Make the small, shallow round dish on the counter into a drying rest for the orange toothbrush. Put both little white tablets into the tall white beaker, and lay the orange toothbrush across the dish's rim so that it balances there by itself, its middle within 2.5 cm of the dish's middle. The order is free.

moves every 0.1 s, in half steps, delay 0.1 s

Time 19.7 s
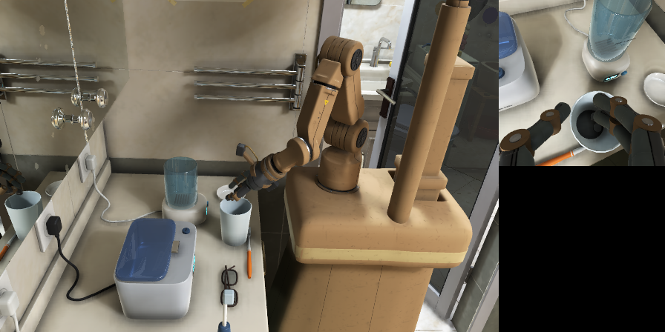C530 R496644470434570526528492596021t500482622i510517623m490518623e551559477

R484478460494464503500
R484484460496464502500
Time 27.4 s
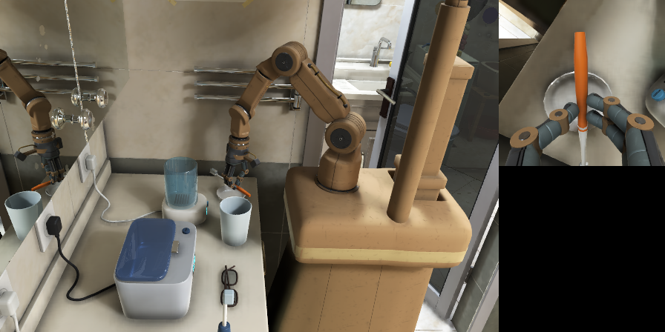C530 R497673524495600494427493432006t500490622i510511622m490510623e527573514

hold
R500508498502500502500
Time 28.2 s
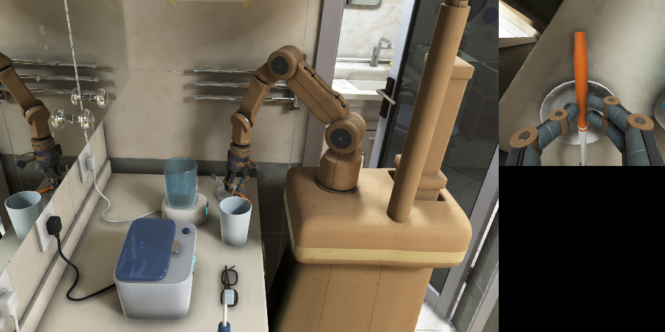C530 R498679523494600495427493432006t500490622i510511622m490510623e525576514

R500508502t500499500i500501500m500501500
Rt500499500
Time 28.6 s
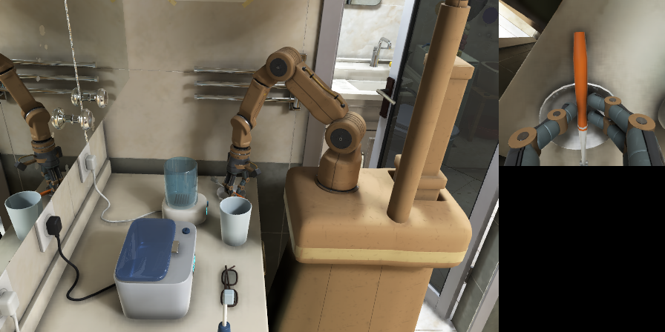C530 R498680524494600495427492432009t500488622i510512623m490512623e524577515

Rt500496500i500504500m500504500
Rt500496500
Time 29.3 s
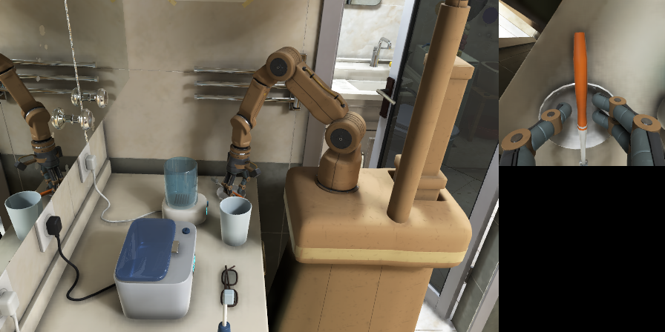C530 R498679523494600495427492432021t500482622i510517623m490517623e525576515

R517462492
R521452488498500498500
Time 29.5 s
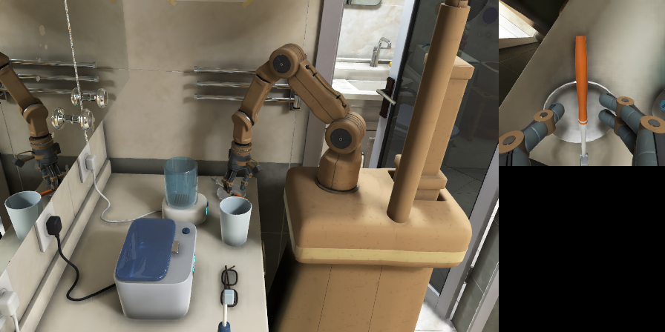C530 R499676523494600495427492432037t500474622i510525623m490525623e527574513

R523442489
R523438489
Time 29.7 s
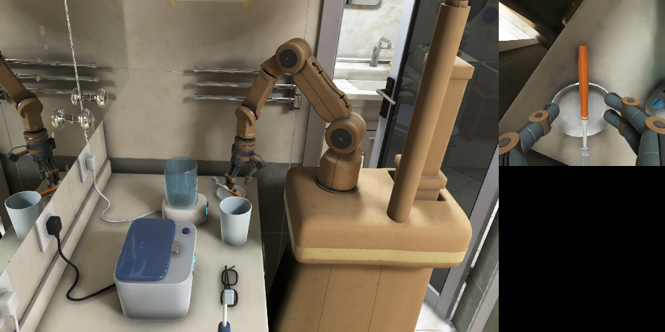C530 R501671521494600495427492432044t500470622i510528623m490528623e531569512

R521438490
R515448492
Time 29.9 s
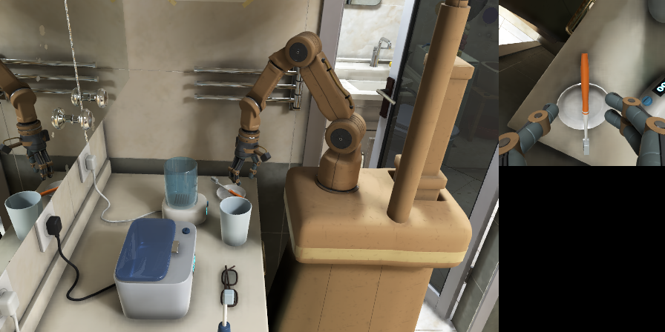C530 R504664520494600495427492432044t500470622i510529623m490529623e536565509

R509464495500500500500
R502482498
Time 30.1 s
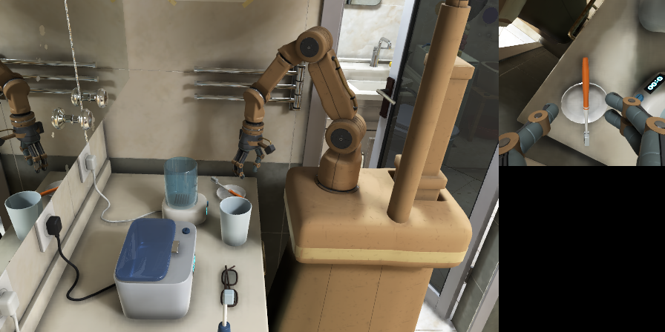C530 R506657519494600495427492432045t500470622i510529623m490529623e541561506

hold
hold
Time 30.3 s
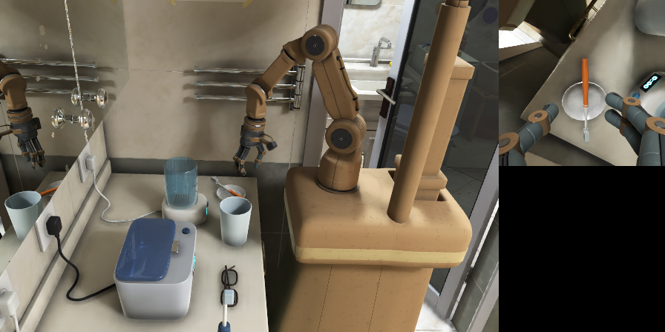C530 R507655518494600495427492432045t500470622i510529623m490529623e543560505

R500502502
hold
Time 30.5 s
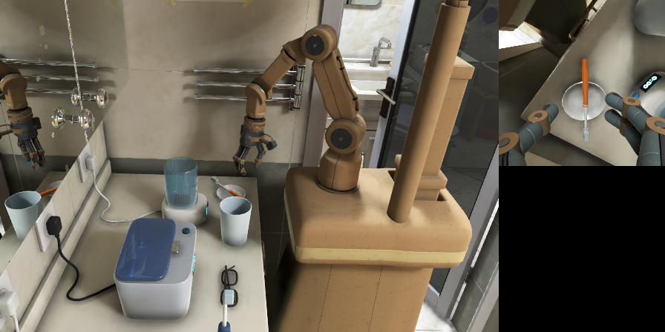C530 R507655518494600495427492432045t500470622i510529623m490529623e543560505

hold
R498500502
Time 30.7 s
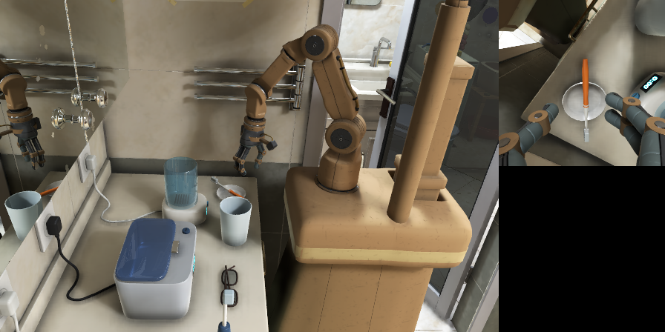C530 R507655518494600495427492432045t500470622i510529623m490529623e543560505

hold
hold
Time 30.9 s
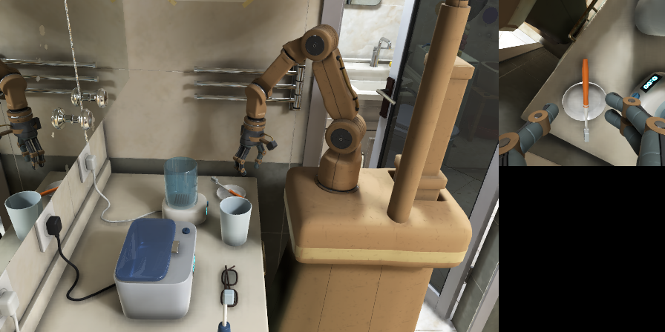C530 R507655518494600495427492432045t500470622i510529623m490529623e543560505

hold
hold
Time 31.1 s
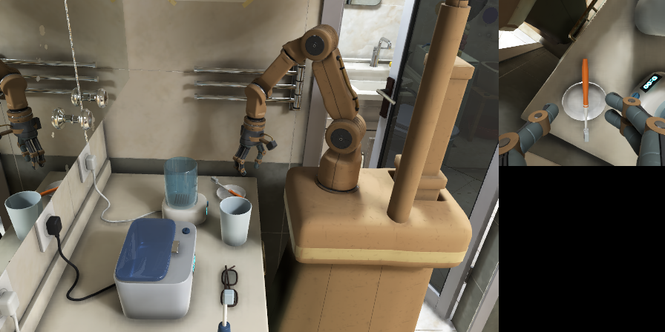C530 R507655518494600495427492432045t500470622i510529623m490529623e543560505

done
